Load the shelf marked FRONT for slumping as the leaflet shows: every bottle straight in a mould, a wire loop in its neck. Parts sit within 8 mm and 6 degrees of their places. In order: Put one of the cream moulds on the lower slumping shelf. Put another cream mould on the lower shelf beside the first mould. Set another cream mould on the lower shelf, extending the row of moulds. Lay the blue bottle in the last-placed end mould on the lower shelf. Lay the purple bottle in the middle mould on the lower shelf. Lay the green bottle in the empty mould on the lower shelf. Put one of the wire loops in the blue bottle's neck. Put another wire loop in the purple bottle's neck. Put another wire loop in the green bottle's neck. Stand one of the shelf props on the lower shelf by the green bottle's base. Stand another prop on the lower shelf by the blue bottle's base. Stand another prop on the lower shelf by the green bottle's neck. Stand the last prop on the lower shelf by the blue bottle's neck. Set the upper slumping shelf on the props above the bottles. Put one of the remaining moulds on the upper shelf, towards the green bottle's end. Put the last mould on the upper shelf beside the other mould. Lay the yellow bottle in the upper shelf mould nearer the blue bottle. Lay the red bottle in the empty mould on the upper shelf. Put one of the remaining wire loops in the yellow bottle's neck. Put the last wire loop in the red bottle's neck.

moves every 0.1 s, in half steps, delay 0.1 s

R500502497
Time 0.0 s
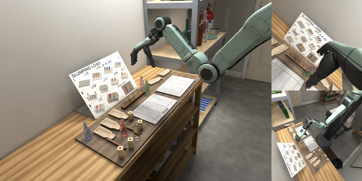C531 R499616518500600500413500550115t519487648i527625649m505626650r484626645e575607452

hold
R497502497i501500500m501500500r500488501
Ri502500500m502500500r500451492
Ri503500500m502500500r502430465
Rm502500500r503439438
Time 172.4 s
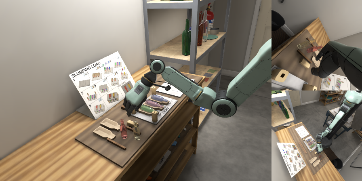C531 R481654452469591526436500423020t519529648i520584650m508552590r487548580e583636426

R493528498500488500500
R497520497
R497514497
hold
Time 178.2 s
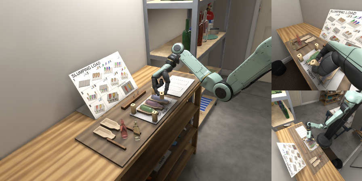C531 R523648486500580441402510514008t519537648i521574650m508554576r486551567e596632450

R563518545460544513500
R560522542464540515500
R556526538469538519500
R546530531476532518500
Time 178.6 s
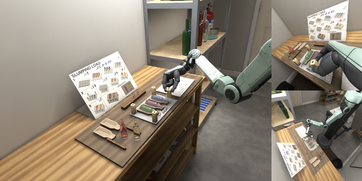C531 R535651497471558424410510542008t519537648i521574650m508554576r486551567e610637448

R532534522483522514500
R520530512489514508500
R510524504494508503500
R501518501499504501500
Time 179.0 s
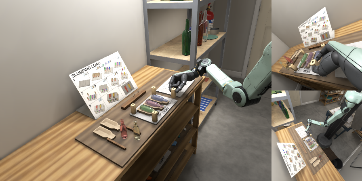C531 R543656503450541424418508557008t519537648i521574650m508554576r486551567e617639444

R499512499
hold
R499504499
R499504499
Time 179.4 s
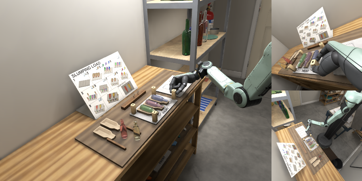C531 R543659503449540424419508559008t519537648i521574650m508554576r486551567e617640443

Rt503513497r500501500
hold
hold
hold
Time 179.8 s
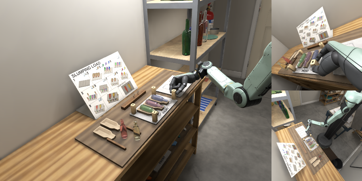C531 R543659503449540424419508559008t520537649i521574650m508554576r486552567e617640444

hold
R499500496
hold
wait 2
R496512496
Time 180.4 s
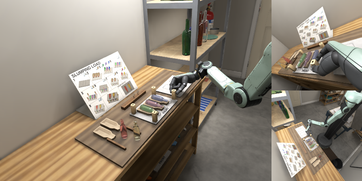C531 R543659503449540424419508559008t520537649i521574650m508554576r486552567e617640443

R494520494500502497500
R496520496
R497516497
R499512499
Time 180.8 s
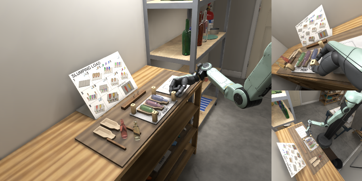C531 R542662503449541424420509559008t520537649i521574650m508554576r486552567e617640443

R499510499
Rt500513496
hold
hold
R499502499500500500500
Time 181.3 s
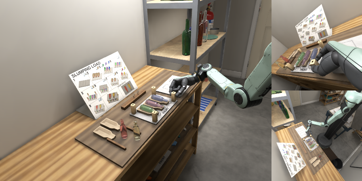C531 R543663503448541425420509559008t521537649i521574650m508554576r486552567e617640443

hold
hold
hold
R500500497
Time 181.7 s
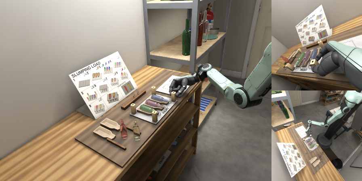C531 R543663503448540425420508559008t521537648i521574650m508554576r486552567e617640443

hold
hold
hold
R497502497t500509498i501491497
Rt500502499i500497499
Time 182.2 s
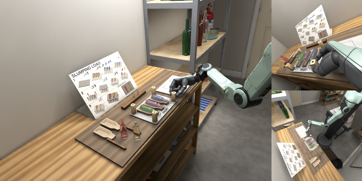C531 R543663503448540425420509559008t520537648i521574650m508554576r486552567e617640443

Rt500499500i500501500
hold
Rt500499500i500501500
Ri500501500
Rt500497500i499503500
Rt500493500i499507500m500500502r500498504
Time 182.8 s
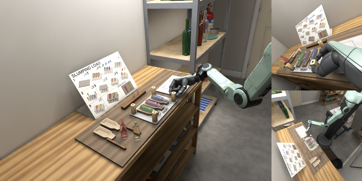C531 R543663503448540425420509559011t520535648i521576650m508554576r486552567e617640443

Rt500494500m500499508r500499506
Rt500497500m500499506r500499506
Rm500497506r500499507
Rm500498505
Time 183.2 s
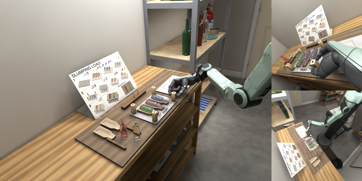C531 R543663503448540425420509559020t519529648i520583650m508553582r487551573e617640443

Rr500498505
hold
Rm500501502
Rm500501502
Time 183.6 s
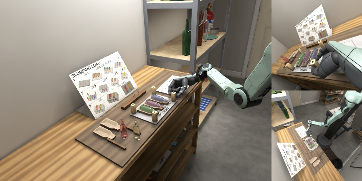C531 R543663503448540425420509559019t519529648i520584650m508551587r487548579e617640443

hold
R499498499m500501502
R497490497
R497480497
R497478497m500501501
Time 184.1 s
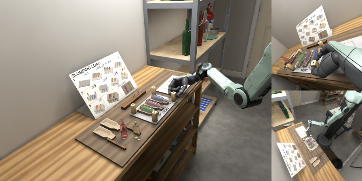C531 R543661503448540425420509559020t519529648i520584650m508552589r487548579e617640443

R497482497
R497488497
R499492499
hold
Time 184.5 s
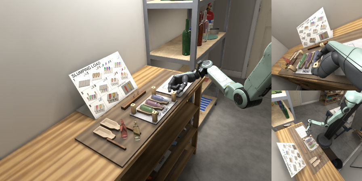C531 R542657503448541425420509559020t519529648i520584650m508552590r487548579e617640443

hold
R497502497
Rt500498500i500503500m500500501
Rt500489502i500513502m499502514
Rt500474502i502526501m498514539
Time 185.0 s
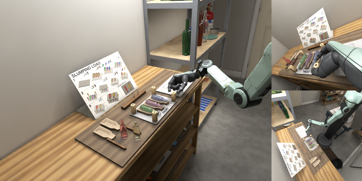C531 R542657503448541425420509559022t519528649i520585650m508552591r487548579e617640443

Rt500468500i506531500m497553555
Rt500470497i507525498m498567544
Rt500481497i507515498m502551520
Ri505508498m503526502
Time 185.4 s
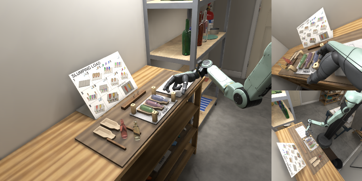C531 R542657503448540425420509559101t519493649i526620651m505608650r487548579e617640443

Rm503511499
hold
Ri501500500m500499500
R498500507504500493500t500503501i501496501m500494500
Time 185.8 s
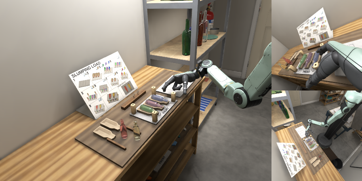C531 R542657503448540425420509559115t519487647i530625649m508625650r487548579e617640443

R498498524510498487500t500507501i500492501m500490500
R496494545519496479500t500510501i500490500m500489500
R496492565527494471500t500511500i500490499m500489500
R494490581536492465500t500510500i500491499m500495500
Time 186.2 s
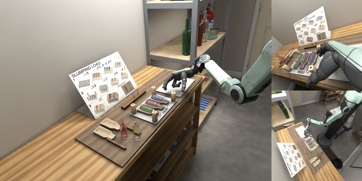C531 R542656511456554429420512559099t519496649i530615650m508613650r487548579e615638448

R493490588543490461500t500505500i500496500m500495500
R493490590545490460500t500505500i500496500
R491490592546492461500t500502500m500499500
R491494589547490463500t500507500i500495500m500498500r500500499
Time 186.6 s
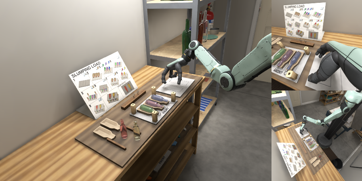C531 R542655532480583448420516557084t519504649i530608650m508607650r487548579e607627463

R494498586549490464500t500502500i500499500m500499500r500500501
R494504578544492468500t500503500i500498500m500497500r500501500
R495510561537492475500t500499500i500501500m500499500r500500501
R495512544527494482500
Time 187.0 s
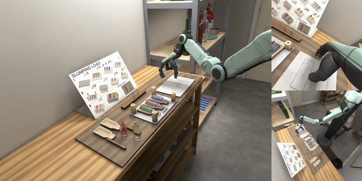C531 R542656552505598478420517557078t519508649i530605650m508605650r487549579e598618471

R497516525519496488500m500501500
R498514513513498493500
R499514504
hold
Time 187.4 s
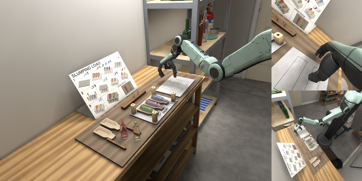C531 R541658559513599491420516557079t519507649i530606650m508606650r487548580e595617471

hold
R499502496
hold
hold
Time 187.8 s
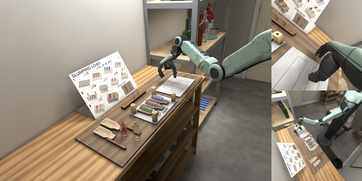C531 R542659559513599491420516557079t519507649i530606650m508606650r487548580e595617471

hold
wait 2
R499514496
R497528494500498500500
R497538494
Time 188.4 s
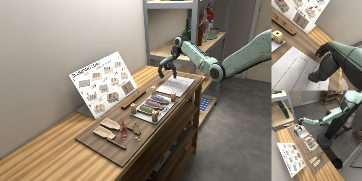C531 R541661559513599491419516557079t519507649i530606650m508606650r487548580e595617471

R497542494
R502538493
R506526492
R512514489
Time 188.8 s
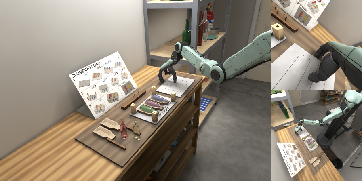C531 R542669558513599491419516557079t519507649i530606650m508606650r487548580e596619469

R517506486
R526502481500502500500
R536502477500504500500
R547506471499506499500i500495501m500495500
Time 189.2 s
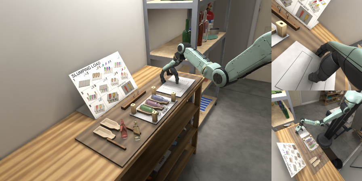C531 R546670555512599491419515557083t519507649i531609649m508609650r487548580e598622466

R552504470499506499500m500495500
R551504473499506496500i500494501m500494500
R550508471499506496500m500494500
R543508475497504497500i499494500m500494500
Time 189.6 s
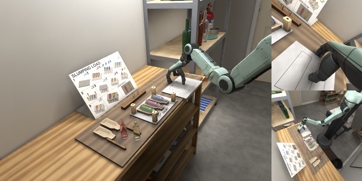C531 R556669550511599492422514561082t519507649i531608650m508608650r487548580e604629460

R537508478497504497500i499494500
R529508484m499495500
R520508486497502497500i500495500m499495500
R513508490i500495500
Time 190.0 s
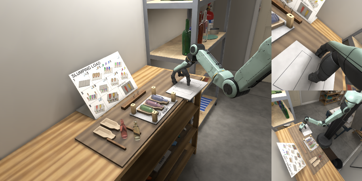C531 R563669547511599492424514563080t519507649i531606650m508606650r487548580e608633455

R509508492
R507508493
R507508493
Rm500497500
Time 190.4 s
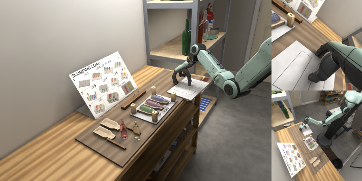C531 R564669546511599491424514563079t519507649i531605650m508605650r487548580e609633455

hold
Ri500497501m500498500
hold
hold
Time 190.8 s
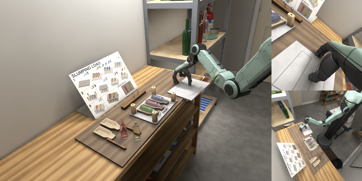C531 R565669546511599491424514563078t519507649i531604650m508604650r487548580e609633454

Ri500498500m500500501
Ri500499500
Rm500501500
R499498499i499500500m500501500
R496482501i500501500m500501500
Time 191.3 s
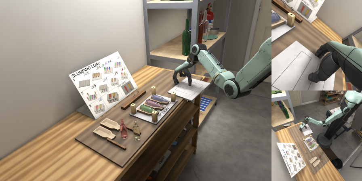C531 R565669546511599491424514563078t519507649i531603650m508604650r487548580e610633454

R506464494504500504500m500501500
R524452482514498514500i500502500
R546464467521494524500
R563482456528492534500i500501500
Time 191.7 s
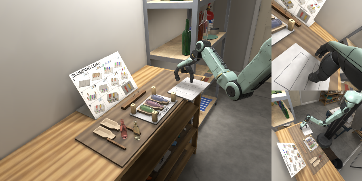C531 R568661544504600498422504563079t519507649i530605650m508605650r487548580e612635452

R569498453530492537500
R569506453530492540500
R569510456529492542500
R567514457528494540500
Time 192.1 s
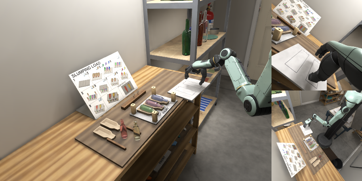C531 R582660536473594519423467555079t519507649i530605650m508605650r487548580e625644431

R564514460528494537500
R559518463528492537500
R552522467526492539500
R546524473523494539500
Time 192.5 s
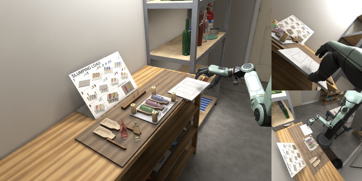C531 R595661528446576535435436540079t519507649i530605650m508605650r487548580e628647415

R536528479522494537500
R529532486521494536500
R521534491521494533500
R509536495516494529500
